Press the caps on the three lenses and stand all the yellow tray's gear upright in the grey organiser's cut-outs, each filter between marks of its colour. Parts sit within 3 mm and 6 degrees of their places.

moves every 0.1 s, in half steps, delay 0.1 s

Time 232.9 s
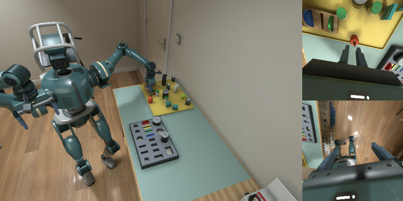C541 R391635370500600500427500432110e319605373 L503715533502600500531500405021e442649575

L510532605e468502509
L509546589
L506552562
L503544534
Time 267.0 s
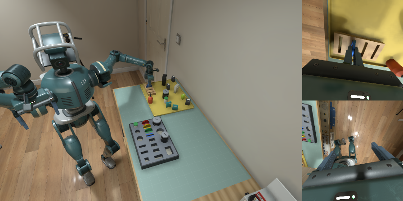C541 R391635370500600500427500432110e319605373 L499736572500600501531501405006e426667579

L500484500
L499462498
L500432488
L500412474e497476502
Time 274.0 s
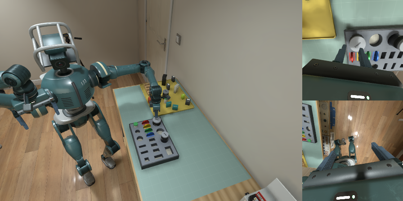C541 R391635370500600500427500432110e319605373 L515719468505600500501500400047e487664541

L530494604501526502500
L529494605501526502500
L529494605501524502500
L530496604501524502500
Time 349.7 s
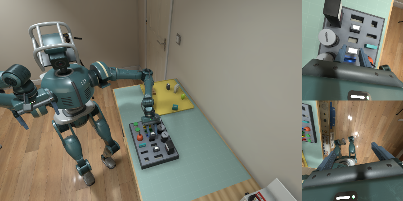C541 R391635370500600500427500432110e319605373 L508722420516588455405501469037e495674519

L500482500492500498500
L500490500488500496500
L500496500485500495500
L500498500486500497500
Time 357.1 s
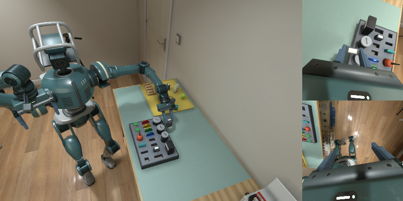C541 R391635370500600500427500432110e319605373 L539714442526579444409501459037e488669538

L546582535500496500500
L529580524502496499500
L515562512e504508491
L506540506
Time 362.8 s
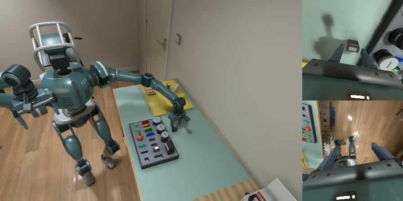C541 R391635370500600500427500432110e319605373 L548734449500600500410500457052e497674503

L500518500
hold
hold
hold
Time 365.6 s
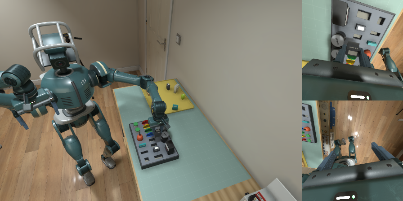C541 R391635370500600500427500432110e319605373 L512714413500600501405501468037e495670484

L492560491
L498538497
L500516500
L500506500
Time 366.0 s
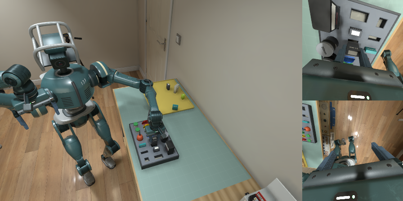C541 R391635370500600500427500432110e319605373 L511725411501600501405501469037e495673484

hold
hold
L501502502
L503508501498500501500
L503512501
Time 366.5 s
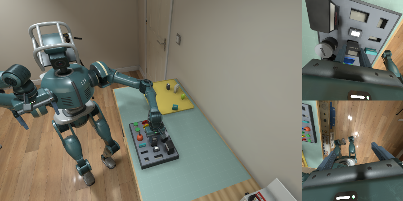C541 R391635370500600500427500432110e319605373 L511726411501600501405501469037e495674484

L502516499
L500520500
L500526500
L500532500
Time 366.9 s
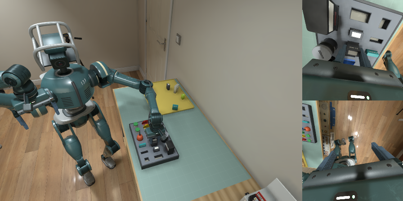C541 R391635370500600500427500432110e319605373 L511729411500600500405500469037e494676484

L500530500
L500520500
L500514500
hold
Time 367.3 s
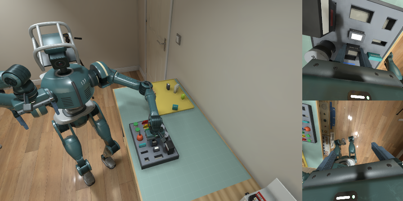C541 R391635370500600500427500432110e319605373 L511734411500600500405500469037e494677484

hold
hold
L502500499500500500510
L502500499500500500509
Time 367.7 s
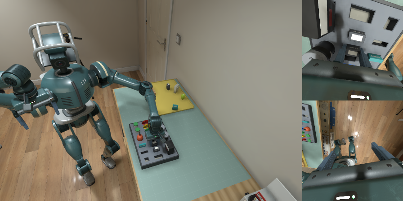C541 R391635370500600500427500432110e319605373 L511736411500600500405500469039e494678484

hold
hold
L498496501
L498484501
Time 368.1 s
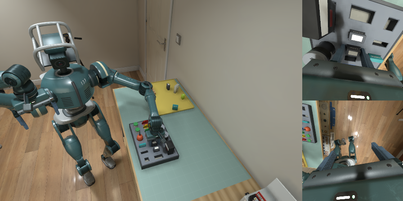C541 R391635370500600500427500432110e319605373 L511735411500600500405500469046e494678484

L499464503
L502438511
L504418526
L511420555
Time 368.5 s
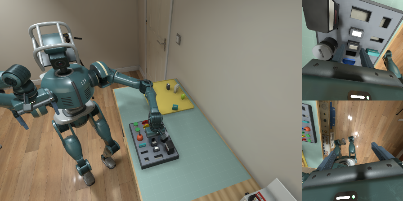C541 R391635370500600500427500432110e319605373 L511724414501600500405500469046e495673487

L516436582
L521454600e510472591
L521468605501498502488
L521478608
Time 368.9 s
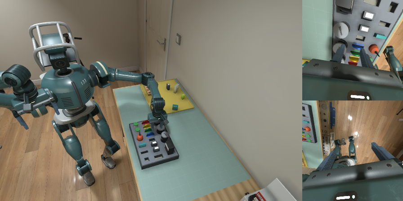C541 R391636370500600500427500432110e319605373 L515714430501600500405500469046e497669500

L522484609
L522490609
L523492611
L523496611502498499500
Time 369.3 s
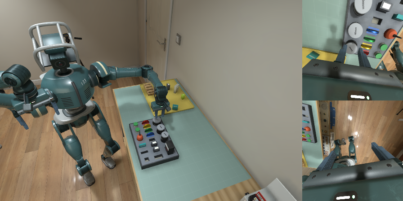C541 R391635370500600500427500432110e319605373 L520710456500600500405500468034e494666525

L523498611
L523502611
L523502611
L523504611501498502500
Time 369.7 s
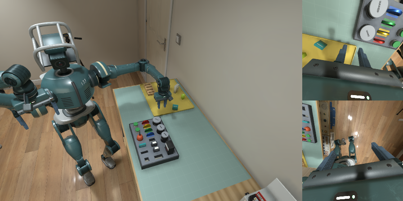C541 R391635370500600500427500432110e319605373 L525710479501600500405501467034e486663542

L522506609
L522508609500498500500
L522510609
L523510611
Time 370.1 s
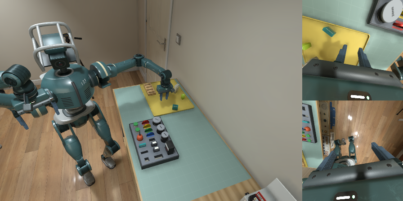C541 R391635370500600500427500432110e319605373 L529712502500600500406500466034e477660555

L523512611
L522514609500498500500
L522514609
L523516611e475494521
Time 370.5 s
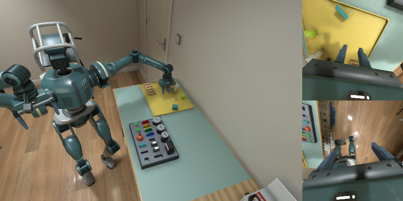C541 R391635370500600500427500432110e319605373 L534714525500600500406500465034e469656562

L522516609e479498516
L524518608502498499500e489500509
L522520609e492498505
L523524606e500502500
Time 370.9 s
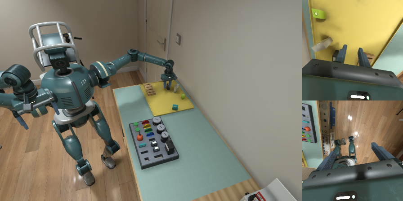C541 R391635370500600500427500432110e319605373 L539718547500600501406500465034e466656564

L521526608
L521528596
L517530586
L513526558
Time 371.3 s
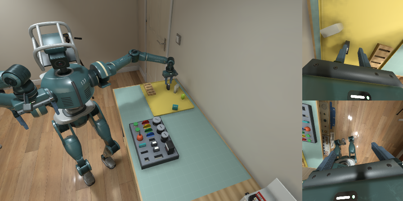C541 R391635370500600500427500432110e319605373 L543724568500600501406500465034e469658562

L507522533502498499500
L503514512
L500504504
L500500500500500500500
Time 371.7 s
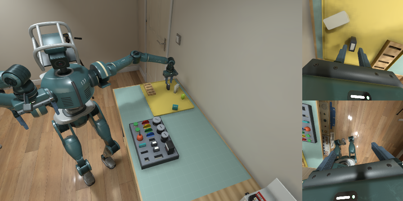C541 R391635370500600500427500432110e319605373 L544727573500600501407501464034e471658560

hold
L500502500
L500512500
L500524500498500501500
L502534499
L502538499
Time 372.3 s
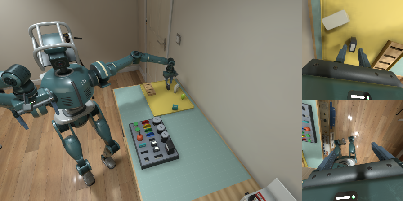C541 R391635370500600500427500432110e319605373 L544730573500600501407500464034e472659559

L500530500
L498518501
L500508500
hold
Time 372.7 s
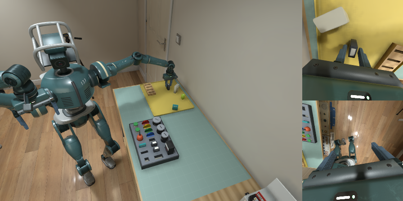C541 R391635370500600500427500432110e319605373 L544736573499600500407500464034e474660558

hold
L500500500500500500480
hold
hold
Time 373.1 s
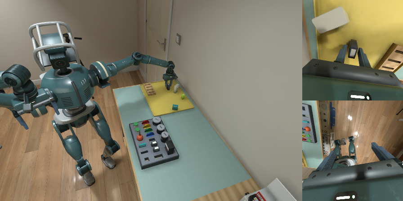C541 R391635370500600500427500432110e319605373 L544736573500600500407500464026e474660558

hold
hold
hold
L500484496500500500494
L497468488500496500500
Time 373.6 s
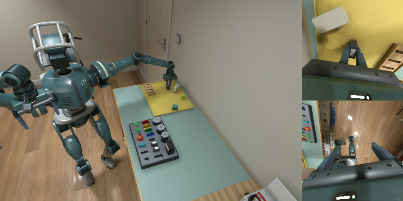C541 R391635370500600500427500432110e319605373 L544736572499600500407500464019e474660558

L490454461500488500500
L482448431500480500500
L478450410500474500500e468488525
L477456401500472500500e477496517
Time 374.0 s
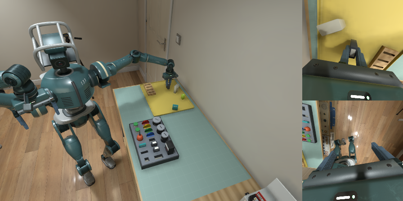C541 R391635370500600500427500432110e319605373 L542726562500600501411500455019e468656563

L476464395498470501500
L475468393498470501500
L475472393500468500500
L475474393500468500500
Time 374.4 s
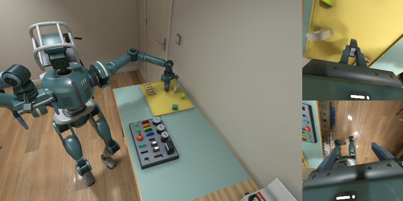C541 R391635370500600500427500432110e319605373 L536719540500600501422501437019e466656564

L475476393498468501500
L474478391498468501500
L474480391499468503500
L474482391501468502500
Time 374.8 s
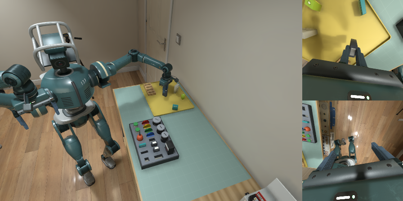C541 R391635370500600500427500432110e319605373 L532714521501600500437501423019e469656562

L474484391500468500500
L475484393500468500500
L474486391498468501500
L474488388498468501500
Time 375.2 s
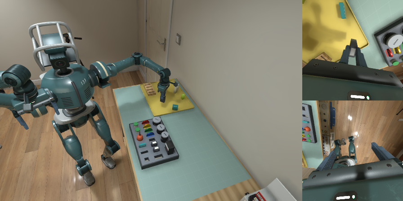C541 R391635370500600500427500432110e319605373 L525710495500600501458501409019e480660552

L475490390500468500500
L474492391500468500500
L473494390500468500500e546510423
L474498391500468500500
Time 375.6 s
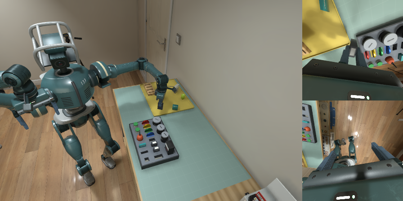C541 R391635370500600500427500432110e319605373 L520709472500600500480500402019e489664537

L475500390499468498500
L474506391500468500500
L474510391500468500500
L475516393500468500500
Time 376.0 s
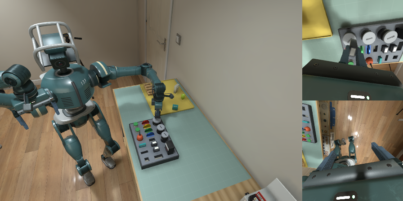C541 R391635370500600500427500432110e319605373 L514709450500600501503501400019e496667518

L475526393497468499500
L475536397499470498500
L480550416500476500500
L484558434500482500500
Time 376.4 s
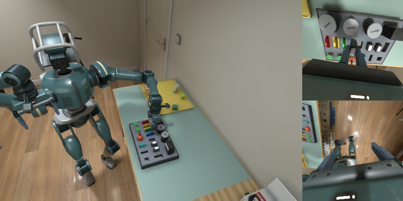C541 R391635370500600500427500432110e319605373 L510714430500600500522500403019e497669503

L493552462497490499500
L498538485497496499500
L501518497
hold
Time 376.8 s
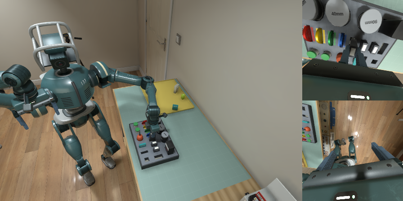C541 R391635370500600500427500432110e319605373 L508725421501600499531499405019e496674495

hold
hold
hold
L499502503503498501500
L499506503
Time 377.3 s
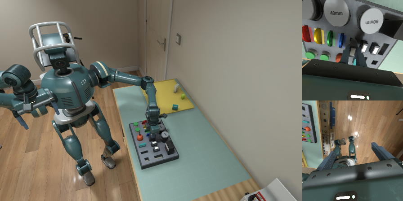C541 R391635370500600500427500432110e319605373 L507726421500600500531500405019e496674495

L498510501
L498512501
L500512500
L500512500
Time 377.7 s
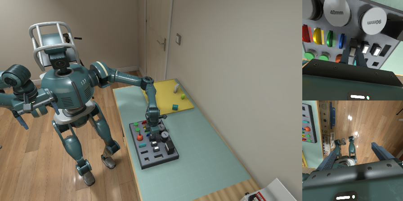C541 R391635370500600500427500432110e319605373 L507728421500600501531500405019e496675495

L500512500
L500512500
L500512500
L500512500
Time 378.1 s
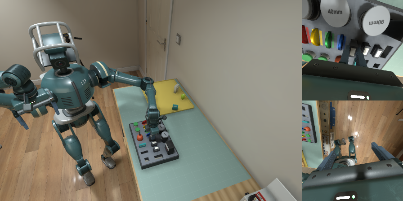C541 R391635370500600500427500432110e319605373 L507730421500600501531500405019e496676495

L500512500
L500510500
L500510500
L500510500
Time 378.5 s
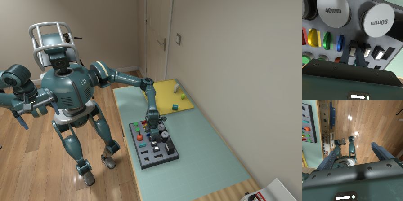C541 R391635370500600500427500432110e319605373 L507733421500600501531501405019e496677495

L500512500
L500512500
L500508500
L500500500
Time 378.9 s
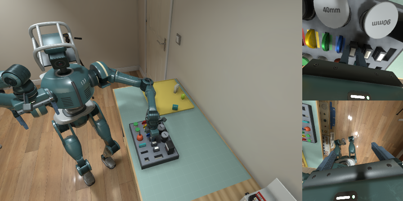C541 R391635370500600500427500432110e319605373 L507734421500600500531500405019e496678495

hold
hold
hold
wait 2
L500500500500500500509
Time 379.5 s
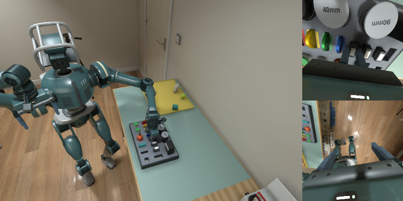C541 R391635370500600500427500432110e319605373 L507734421500600501531500405019e496678495

hold
hold
L500502500
L500504500499500498500
L500506500
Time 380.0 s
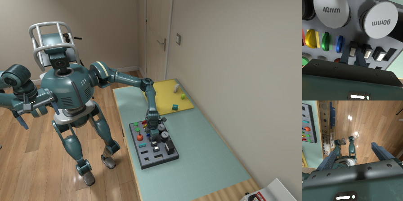C541 R391635370500600500427500432110e319605373 L507734421501600500531500405020e496678495

L500508500
L500510500
hold
hold
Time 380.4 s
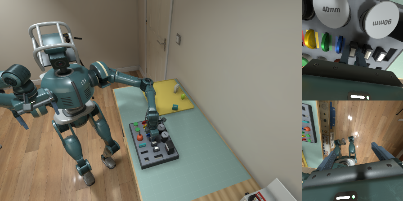C541 R391635370500600500427500432110e319605373 L507735421501600500531500405020e496678495

hold
L500500500
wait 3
L500500500500500500510
L500500500500500500508
hold
hold
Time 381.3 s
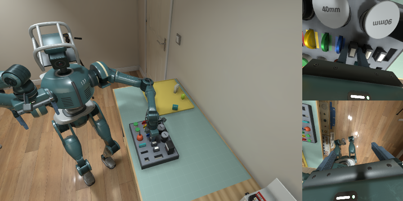C541 R391635370500600500427500432110e319605373 L507735421501600500531500405028e496678495

L500498500
L500486500
L501470502
L505452511500502500500
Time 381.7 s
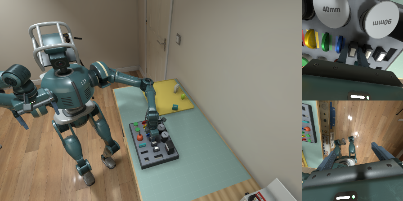C541 R391635370500600500427500432110e319605373 L507733421501600500531500405028e496677495

L512442523500504500500
L529446550500510500500
L544458576501514502500
L552472593501516502500
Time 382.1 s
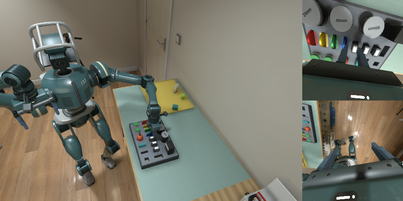C541 R391635370500600500427500432110e319605373 L511722429501600500527500404028e497672504

L554482596500516500500
L555490598500518500500
L554496596500518500500
L555498598500518500500
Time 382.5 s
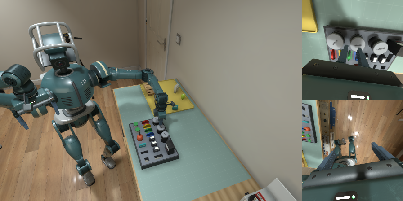C541 R391635370500600500427500432110e319605373 L523719449501600500515500401028e495670520

L555500598500516500500
L556504595502516499500
L555508598502518499500
L555510598500518500500
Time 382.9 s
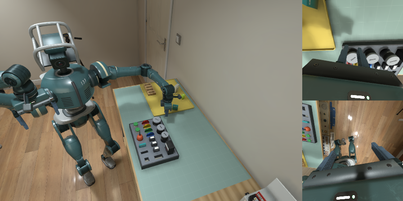C541 R391635370500600500427500432110e319605373 L534719469501600500502500400028e491668532

L554512596500518500500
L554516596500518500500
L554518593500518500500
L550524587502516499500
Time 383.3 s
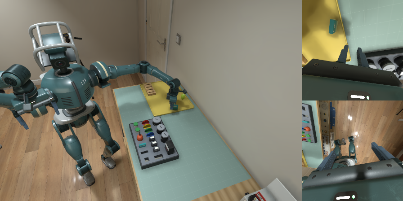C541 R391635370500600500427500432110e319605373 L546722489500600500490500401028e489666538

L543528575502514499500
L529528553
L514524529500504500500
L505514508
